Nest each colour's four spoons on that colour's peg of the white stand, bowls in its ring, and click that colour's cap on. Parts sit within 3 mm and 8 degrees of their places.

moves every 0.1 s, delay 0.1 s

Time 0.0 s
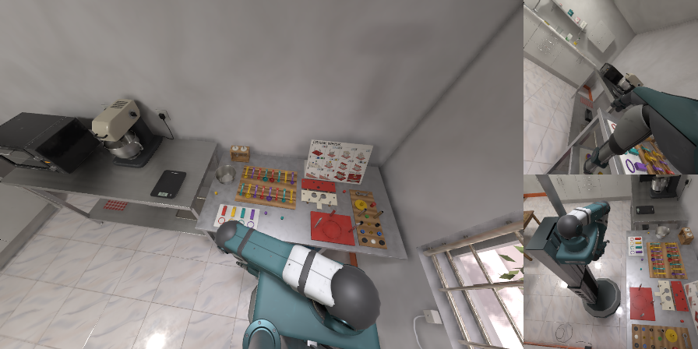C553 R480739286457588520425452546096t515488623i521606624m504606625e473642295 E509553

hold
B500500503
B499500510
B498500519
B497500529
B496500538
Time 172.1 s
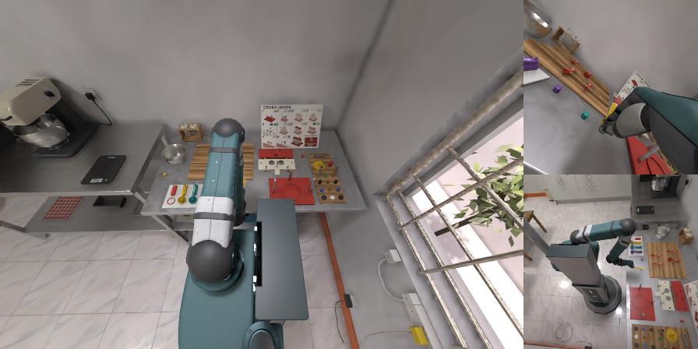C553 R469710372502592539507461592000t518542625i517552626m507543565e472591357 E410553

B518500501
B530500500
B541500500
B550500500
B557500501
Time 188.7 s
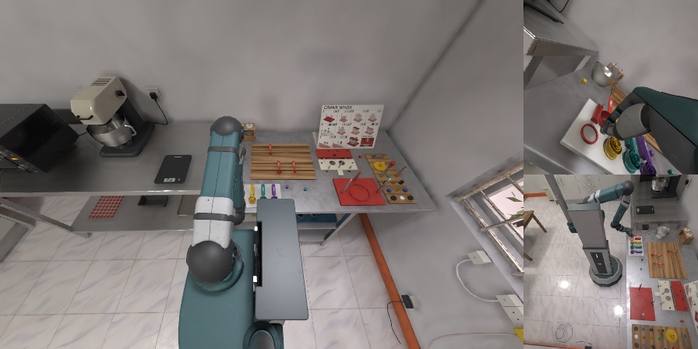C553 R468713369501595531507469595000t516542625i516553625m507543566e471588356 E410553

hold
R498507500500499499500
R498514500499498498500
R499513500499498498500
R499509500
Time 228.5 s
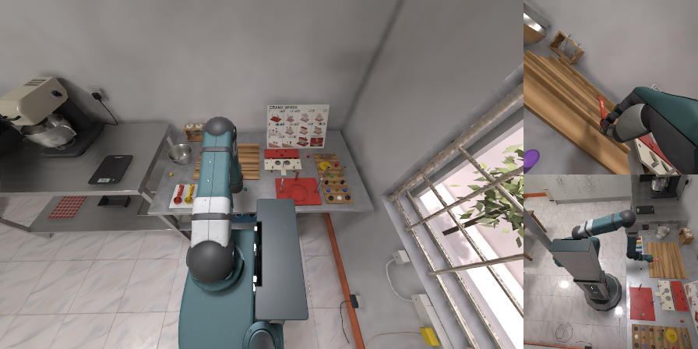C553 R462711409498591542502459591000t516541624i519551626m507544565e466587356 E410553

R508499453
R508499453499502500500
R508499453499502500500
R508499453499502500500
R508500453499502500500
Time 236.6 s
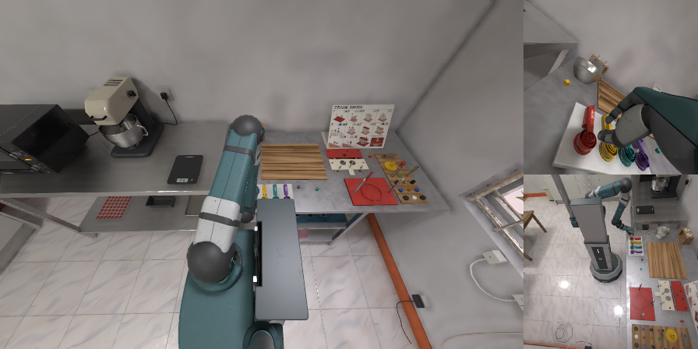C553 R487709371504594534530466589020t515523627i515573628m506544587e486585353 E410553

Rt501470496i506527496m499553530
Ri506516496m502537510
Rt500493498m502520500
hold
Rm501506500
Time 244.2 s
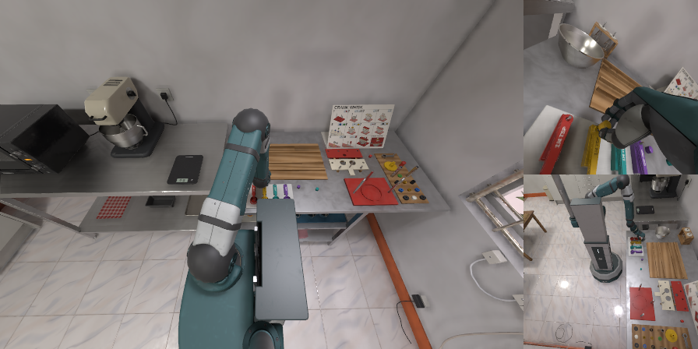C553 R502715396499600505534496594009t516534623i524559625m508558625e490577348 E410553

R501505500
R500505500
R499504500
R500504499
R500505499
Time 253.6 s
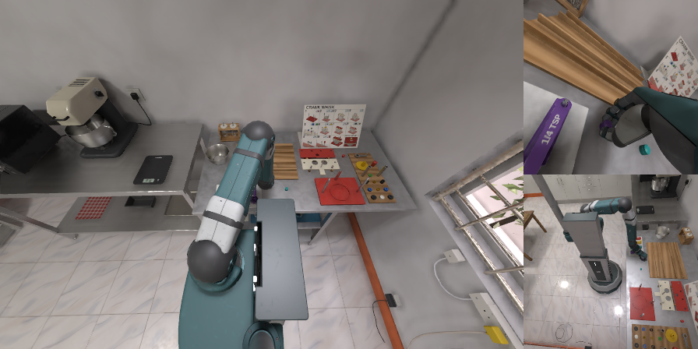C553 R508728399500600500535500594009t515536624i524561626m505559625e494589352 E410553

R500497500
R500492500
R500478500
R500461499
R494455499500499500500
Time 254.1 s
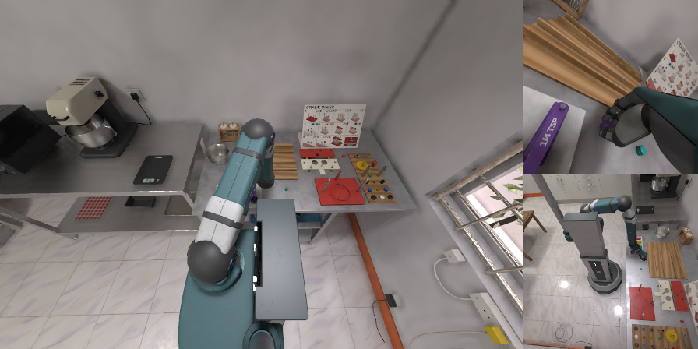C553 R508721399500600500535500594009t515536624i523561625m504559625e493580348 E410553

R483463498501497500500
R469477496502494499500
R456491495502491499500
R457500495502491499500t502528487m501486493
R468503497502493500500
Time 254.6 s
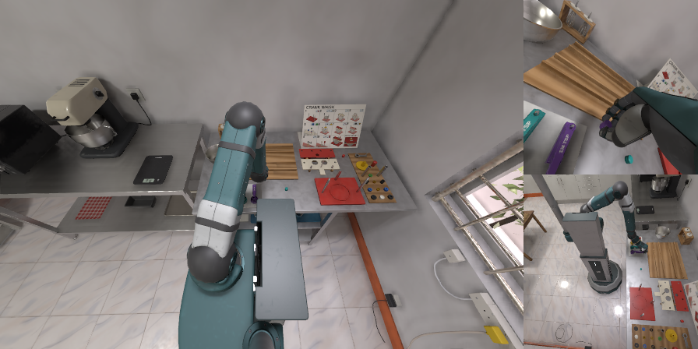C553 R493707397501600503524497597009t515536624i523561625m504559625e483570346 E410553

R481503498501496500500
hold
R497501500
hold
hold
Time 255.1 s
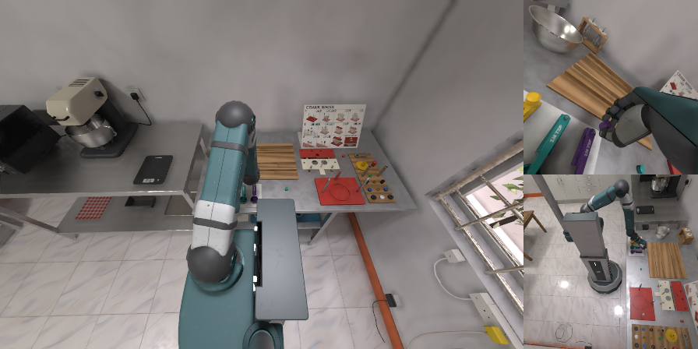C553 R487708397501600505519495598009t515536624i524561625m506559625e480571347 E410553

R499509500500501501500
R498517499
R499515500500501501500
R500509500
R500506499
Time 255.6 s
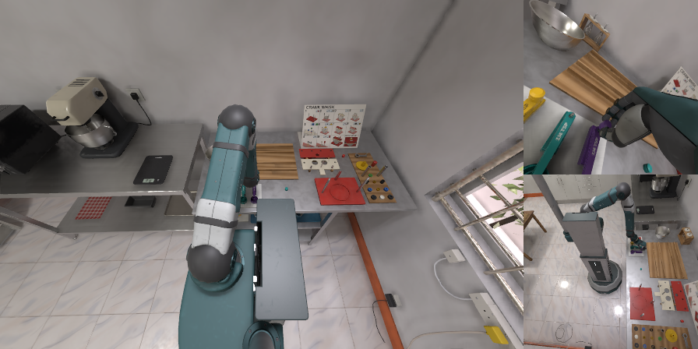C553 R486714396500600504521496598009t515536624i524561625m506559625e481576349 E410553

R500505499
R500505501
R500506500t501528488
R500508500
R500509500
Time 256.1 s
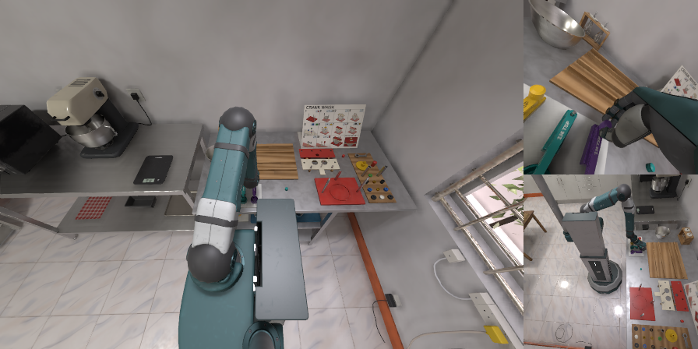C553 R486715397500600505521495598009t515535624i524561625m506559625e481577351 E410553

R500511500t504530486i498485494
R500512500
hold
R499505500
hold
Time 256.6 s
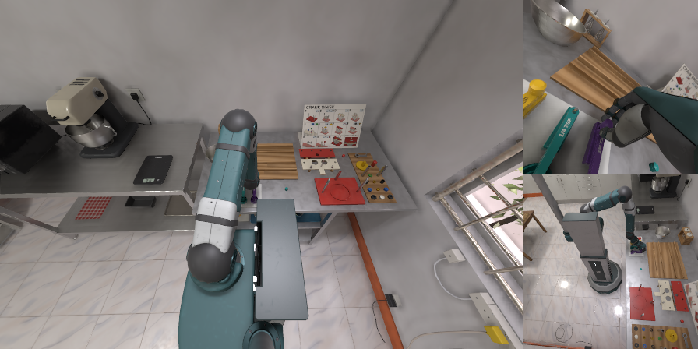C553 R486718396500600505521496598007t515536623i525559625m506558624e481579351 E410553

hold
R499503500
hold
R499504500
hold
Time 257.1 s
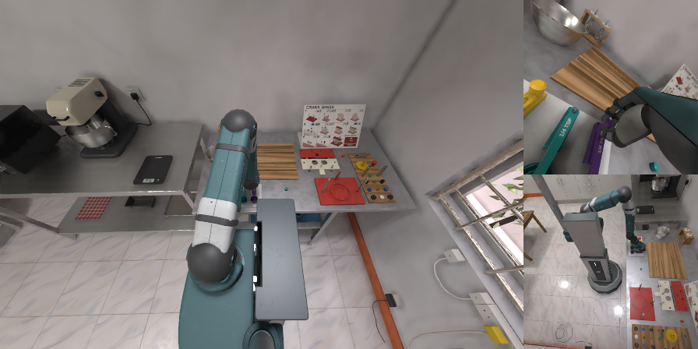C553 R486718397500600505521495598007t515537623i525559625m506558625e481580352 E410553

R499505500
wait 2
R499501500
R499495500
R499484500
R499475500
R500482499
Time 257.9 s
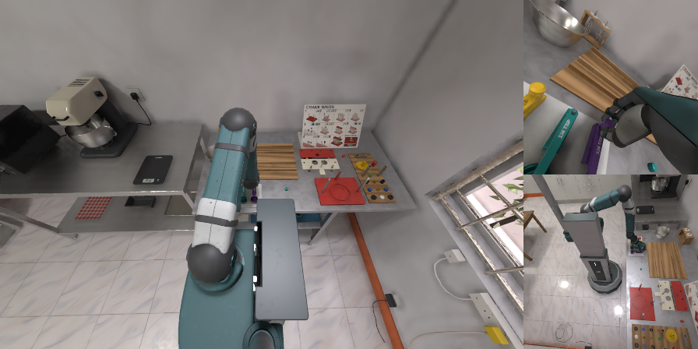C553 R486713396500600505521496598007t514537623i525559625m506558625e481574348 E410553

R500494499
hold
R500500501
hold
hold
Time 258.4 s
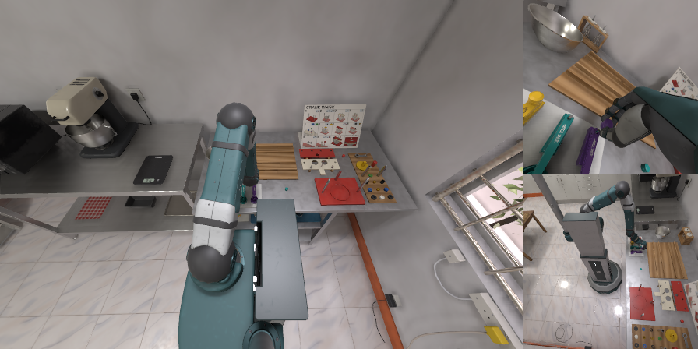C553 R486710396500600505521496598007t514537623i525559625m506558625e481573348 E410553

hold
hold
R501500500
hold
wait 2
R500504500501502501500
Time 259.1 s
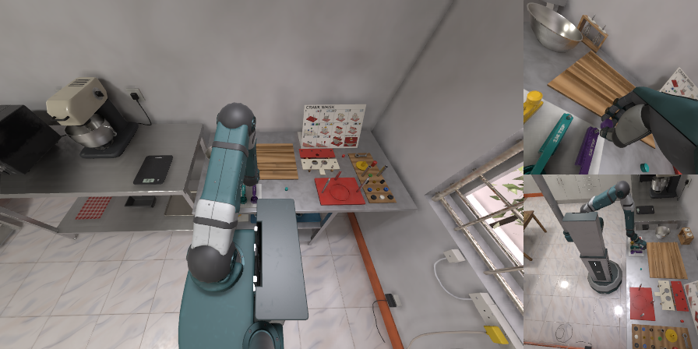C553 R486710396500600505521496598007t514537623i525559625m506558625e481573348 E410553

R501508500502504502500
R501509500502503502500
R500507500t506529487i496485494
R499506499
R500505500
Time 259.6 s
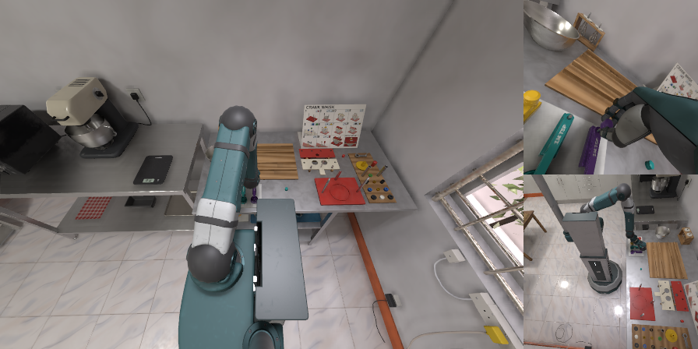C553 R486714396497600507525494597007t515536623i525560625m506558625e481577350 E410553

R500505500
R500505500
R500505500
R500504500
R500505500
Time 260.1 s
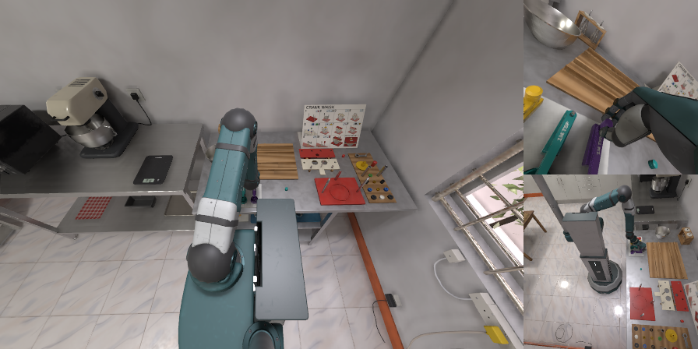C553 R486717397498600507525494597008t516536624i525560625m506558625e482579351 E410553

R500504500
hold
hold
R500502500
R500503500
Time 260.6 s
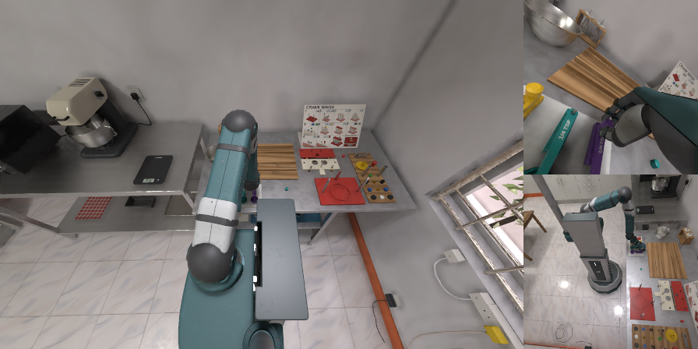C553 R487718396498600507525494597008t516536624i525560625m506558625e482580352 E410553

R500504500
hold
hold
R500500500
R500495500
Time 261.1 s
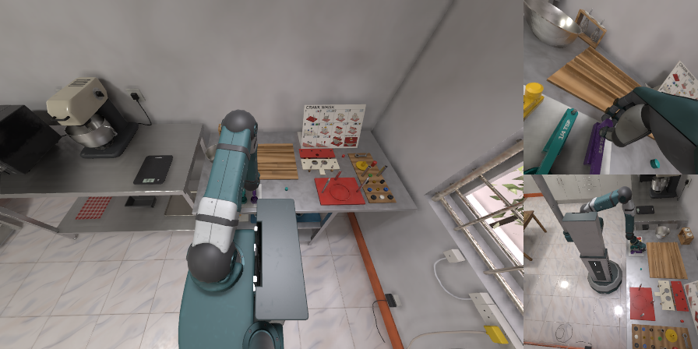C553 R486718397497600507525494597008t516536624i525560625m506558625e482580352 E410553

R500484500
R500475500
R500482500
hold
Rt503528487m499486493
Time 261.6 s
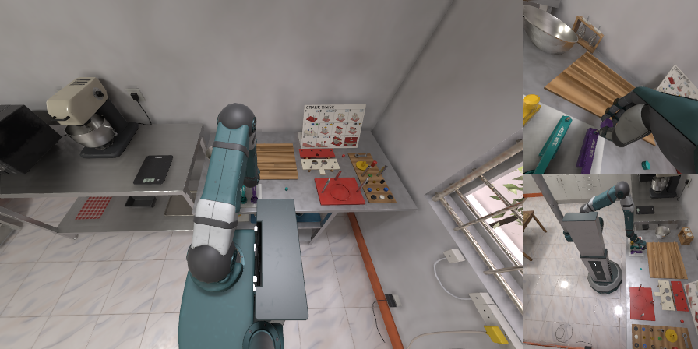C553 R487710397498600507525494597008t516536624i525560625m506558625e481573348 E410553

hold
hold
R500505499500501501500
R500509500
R500509500
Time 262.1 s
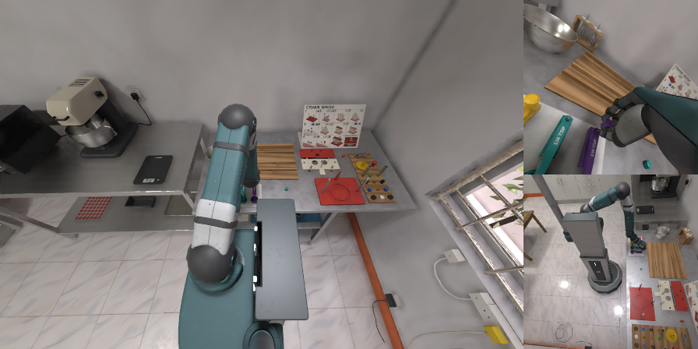C553 R487712396497600507526494596007t515537624i525560625m505558624e481575349 E410553

R500507500
R500506499
R500505500
R500505500
R500505500
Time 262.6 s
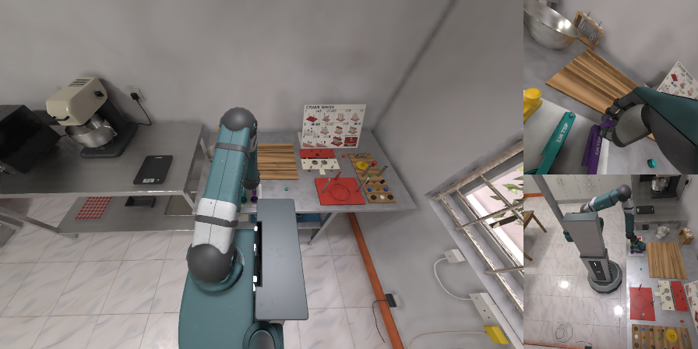C553 R486716396497600507526494597007t515537624i525560625m505558624e482578350 E410553

R500504500
R500504500
R500504500
R500504500
hold
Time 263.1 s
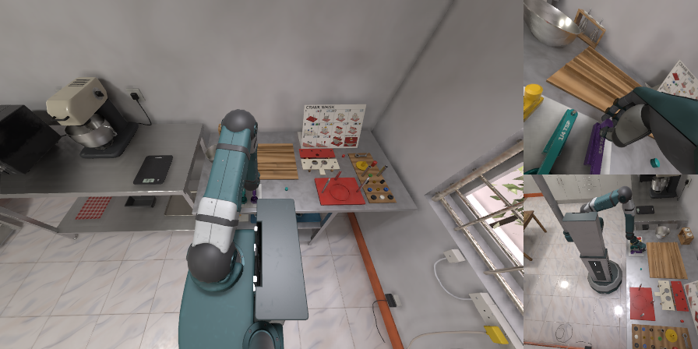C553 R486718396497600507526494596007t515537624i525560625m505558624e482580352 E410553

hold
R500502500
R500503500
R500504500
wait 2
R500501500
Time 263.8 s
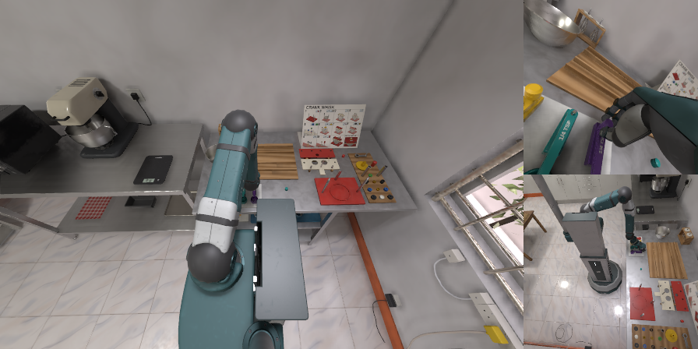C553 R486718397497600507526494596007t515537623i525560625m505558624e482580352 E410553

R500495500
R501484500
R501475500501501500500
R500482499
R500494500500500500500
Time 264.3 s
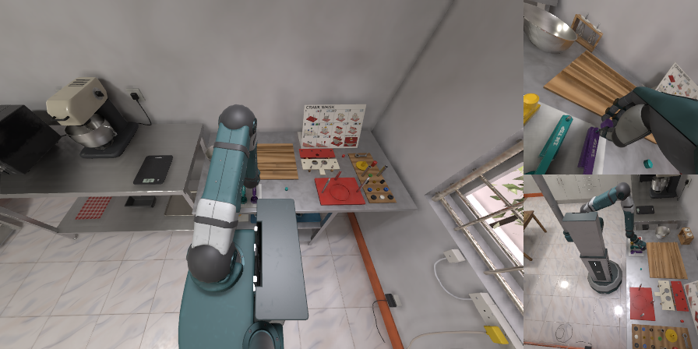C553 R487710397497600508526493596007t515537623i525560625m505558624e481573348 E410553

hold
hold
hold
hold
R499500500
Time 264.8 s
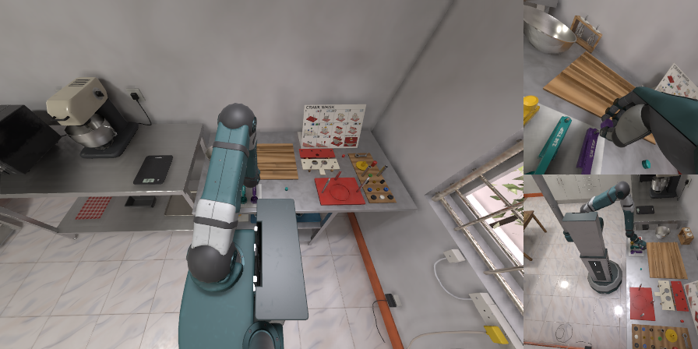C553 R487710396497600508526494596007t515537623i525560625m505558624e481573348 E410553

R499500499
hold
hold
hold
R500505500500501501500
R500509501501502502500
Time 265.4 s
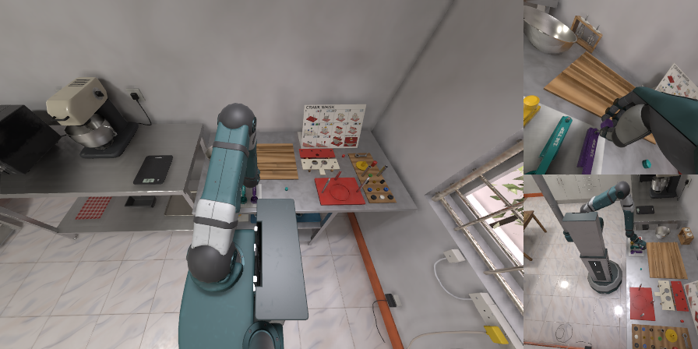C553 R486710396497600508526494596007t515537623i525560625m505558624e481574348 E410553

R501509501
R501506500
R500506499500500500500
R500505500t502528487
R500505500
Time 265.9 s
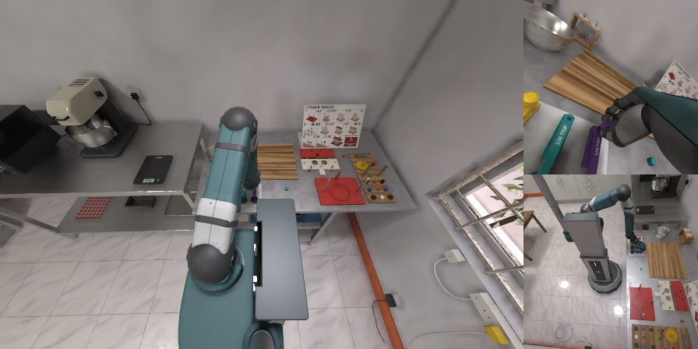C553 R487715396495600508528493596007t515537623i525560625m505558624e482578350 E410553

R500505500
R500505500
R500504500
R500504500
R500504500
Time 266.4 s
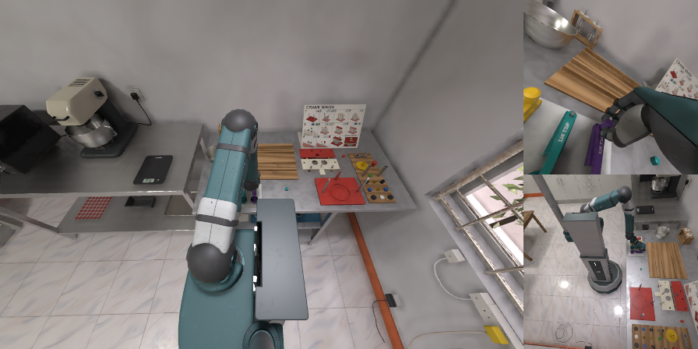C553 R487717396495600508528493596007t514537623i525560625m505558625e482580351 E410553

hold
hold
R500502500
R500503500
R500504500
hold
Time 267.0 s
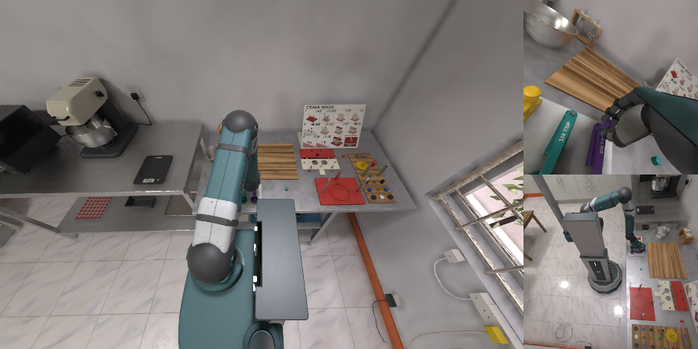C553 R487718397495600508528493596007t514537623i525560625m505558625e482580352 E410553

R500505500
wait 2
R500501500t504527488i496484494
R500495500
R500484500
R500475500
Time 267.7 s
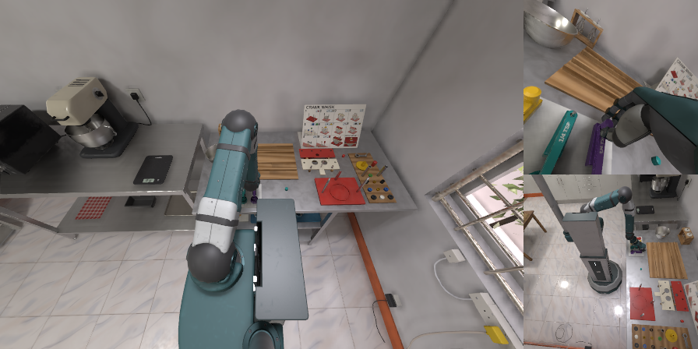C553 R486716396495600508528494596007t514537623i524560625m505558625e482577350 E410553

R500482499
hold
hold
hold
R500505500500501501500
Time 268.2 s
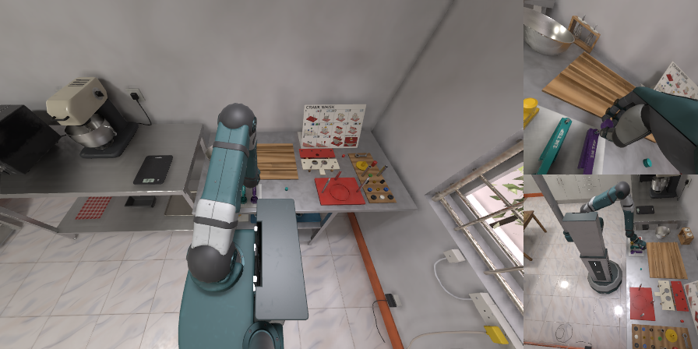C553 R486710396495600508528493596007t514536624i524560625m505558625e481573348 E410553

R500510500501502501500
R500510500
R500507500
R500505500
R500505500
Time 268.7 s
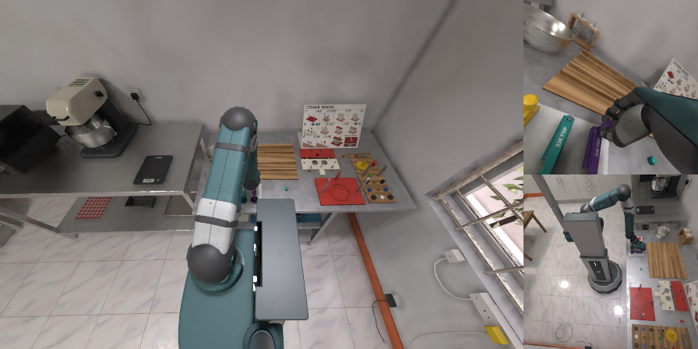C553 R486714396494599509530493595007t514536624i524560625m505558625e482577350 E410553

R500505500
R500505500
R500504500
R500504500
R500505500
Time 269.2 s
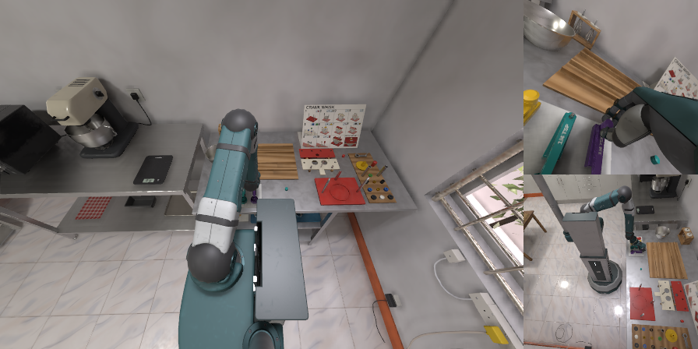C553 R487717396494599509530493595007t514536624i524560625m505558625e482580351 E410553

R500504500
R500502500
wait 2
R500503500
R500504500
R500505500
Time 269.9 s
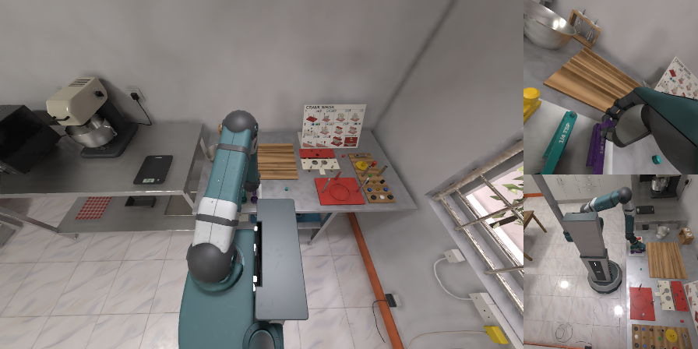C553 R486718397494599509530493595007t514537624i524560625m505558625e482581352 E410553

hold
hold
R500501500
R500496500
R500485500
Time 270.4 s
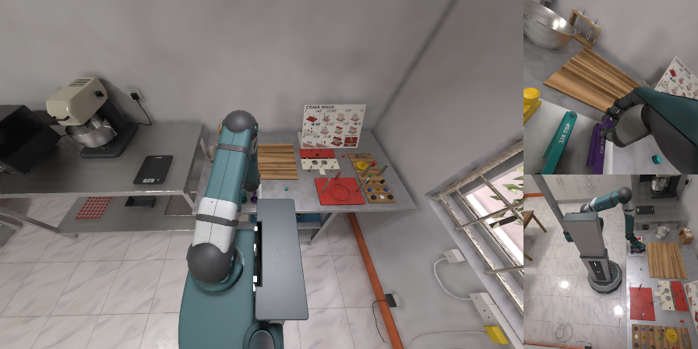C553 R486717396494599509530493595007t514536624i524560625m505558625e482580351 E410553

R500475500
R500482500
R500494500
hold
hold
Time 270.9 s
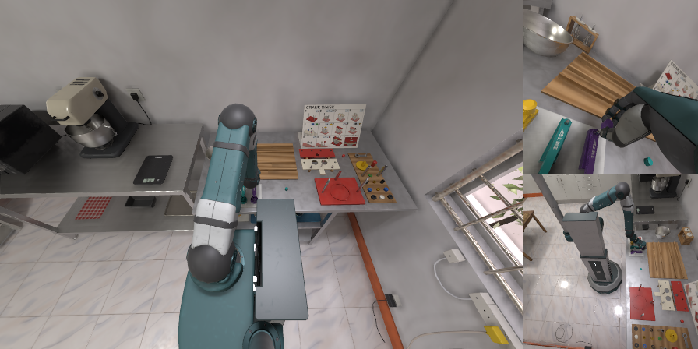C553 R486710396494599509530493595007t514536624i524560625m505558625e481574348 E410553

R500504500
R500509500501501501500
R500509500
R500507500
R500505500500500500500
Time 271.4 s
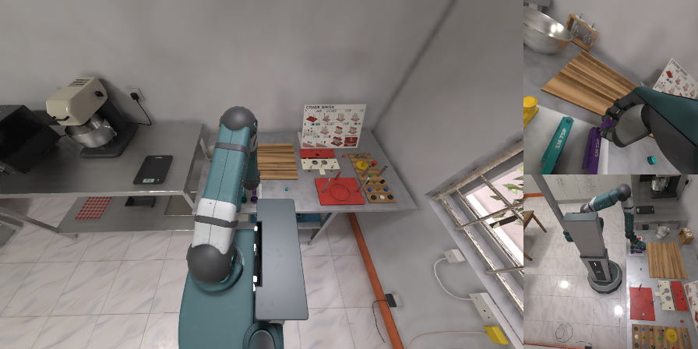C553 R486714396494599510531492595007t514536624i524560625m505558625e482577350 E410553

R500505500
R500505500
R500505499
R500505499
R500504500
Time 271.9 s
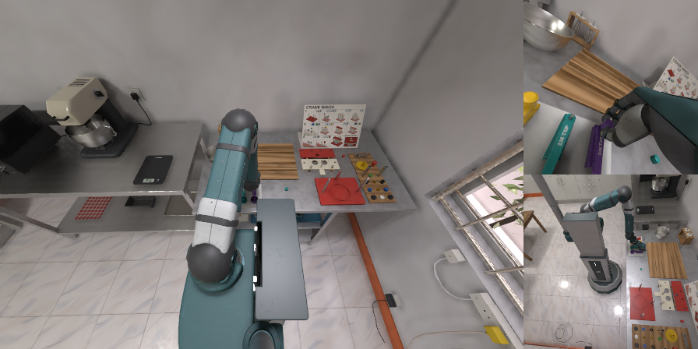C553 R486717396494599510531492595007t514536624i524560625m505558625e482580351 E410553

R500504500
R500504500
R500503500
hold
hold
R500503500
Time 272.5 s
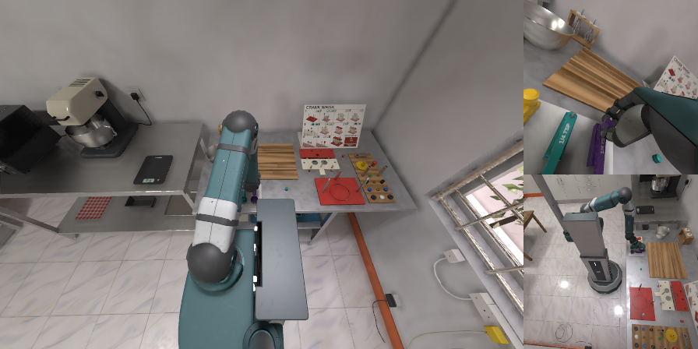C553 R486718397494599510531492595007t514537623i524560625m505558625e482581352 E410553

hold
R500504500
R500505500
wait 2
R500501500
R500495500
R500484500
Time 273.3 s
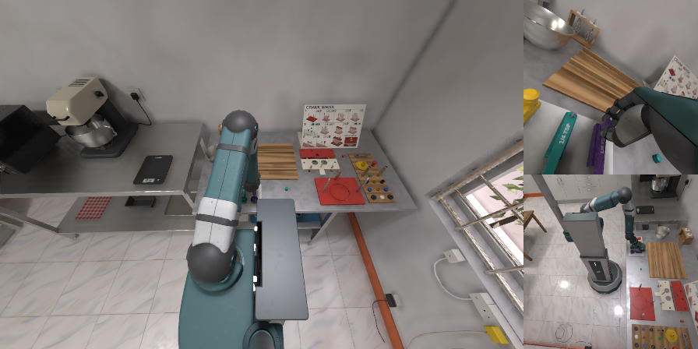C553 R486717396494599510531493595007t514536624i524560625m505558625e482580351 E410553

R500475500
R500482500
hold
hold
hold
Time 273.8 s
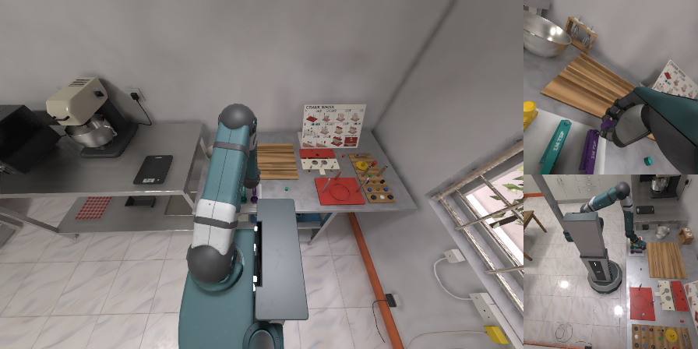C553 R486710396494599510531492595007t514536624i524560625m505558625e481574348 E410553

R500507499
R500513499
R500512500
R500508500
R500505500
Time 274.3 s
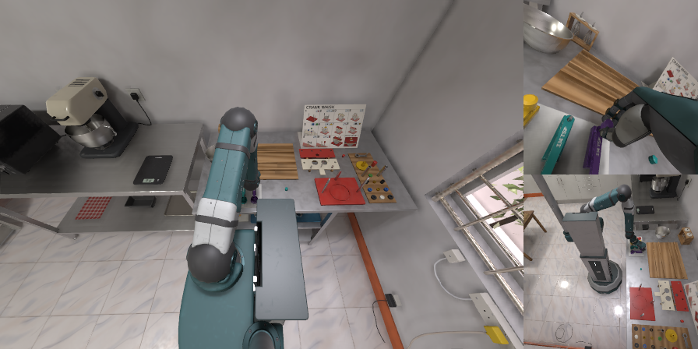C553 R486715396494599510531492595007t514536624i524560625m505558625e482578350 E410553

R500505500
R500505500
R500505500
hold
hold
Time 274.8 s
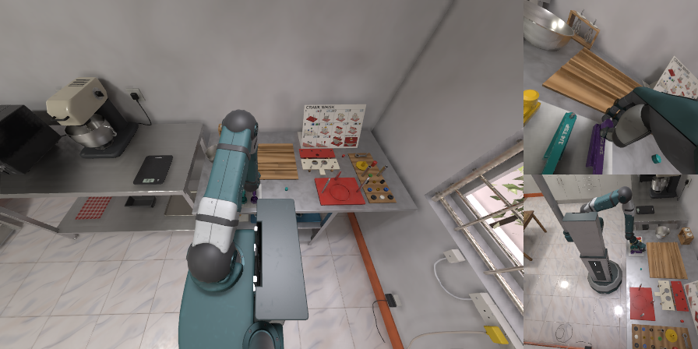C553 R486717396494599510531492595007t514536624i524560625m505558625e482580352 E410553

hold
Rt502514495i499492497m500493496
Rt500501500i500499500m500499500
Rt500498500i500502500m500502500
Rt500496500i500504500m500504500
Rt501490500i500510500m500510500
Rt501489500i500511500m501512500
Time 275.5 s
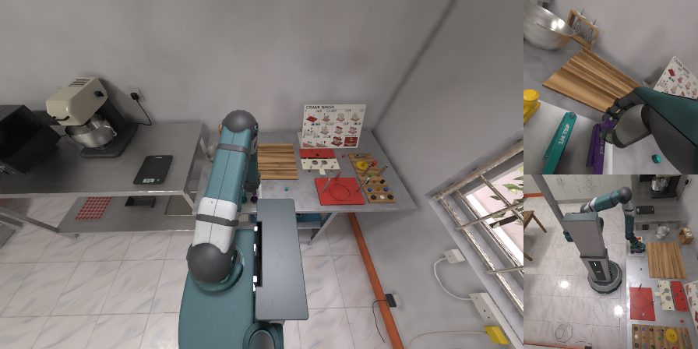C553 R486717396494599510531492595014t514533624i524563625m505561625e482580352 E410553

Rt501492500i500506500m501508500
Rt501497500i500501500m501502500
Ri500498500
hold
Rt500501500
hold
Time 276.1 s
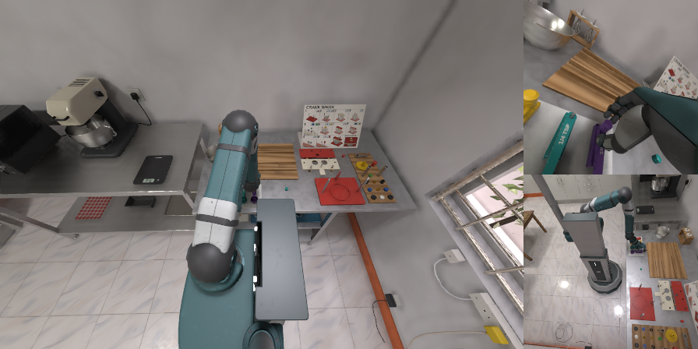C553 R486717396494599510531492595030t515524624i524569625m506569625e482580352 E410553

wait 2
R499499501497497498500
R499498502494494496500
R500498502494492495500
R500498501494493496500
R500498501496496498500
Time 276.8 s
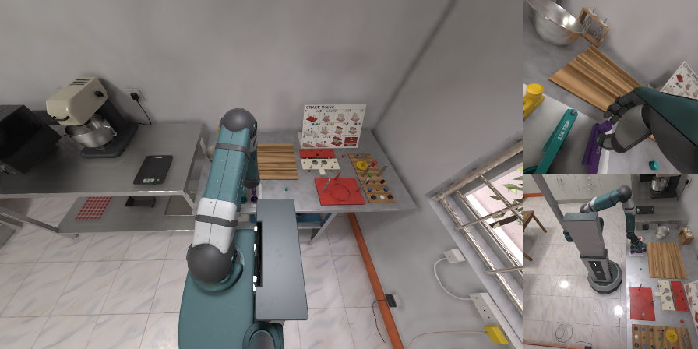C553 R487717397499600501521499598030t515524624i524569625m506569625e481578351 E410553

hold
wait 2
Rt500504500i500495500m501496500
hold
Ri500494500m500496500
Rt500503500i500494500m500496500
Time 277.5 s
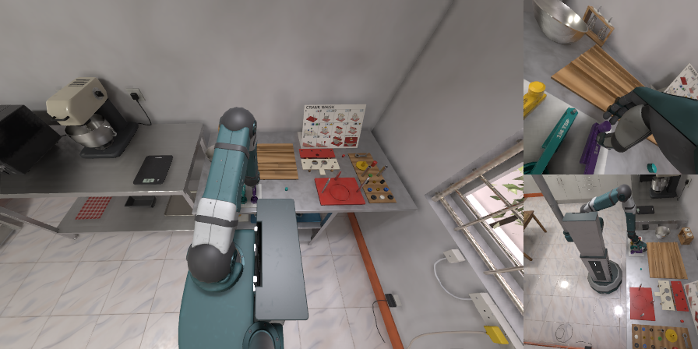C553 R487716397500600500519500598023t515528624i524565626m507566625e481577350 E410553

Rt500503500i500494500m500496500
Rt500503501i500494500m500496501
Rt500503500i500494499m500496500
Rt500504500i499499499m500495500
Rt500501500m500494500
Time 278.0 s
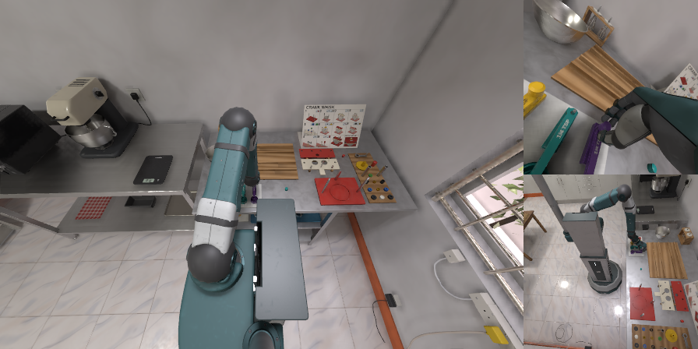C553 R487716397500600500519500598014t515531625i525559626m507560625e481577350 E410553

Rt500502500i499498500m500499500
Rt501513496i499491498m499495497
Rt502523492i498487496m499491495
Rt502523491i497487495m499490495
Rt502523491i497486495m500490495
